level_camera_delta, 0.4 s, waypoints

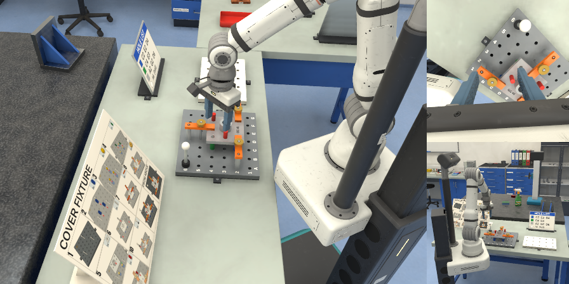R 45 752 851, 0 100 0, -70 0 72, 60. Base. Camera 1816, 3 70 71, 100 -4 0

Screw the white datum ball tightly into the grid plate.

done
